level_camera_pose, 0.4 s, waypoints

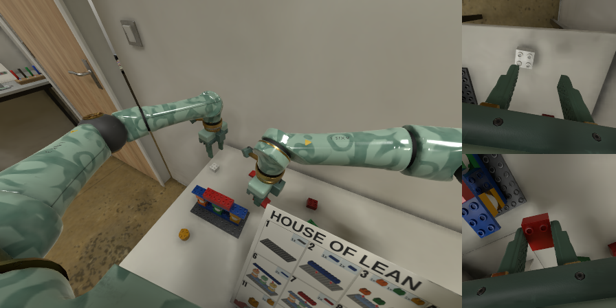R 93 435 239, 0 100 1, 66 0 75, 31. L -64 449 460, 1 100 1, 63 -1 78, 52. Base. Camera 1302, 0 71 70, 100 0 0
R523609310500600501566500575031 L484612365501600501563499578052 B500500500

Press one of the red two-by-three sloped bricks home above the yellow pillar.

R510603302500600499550501586001
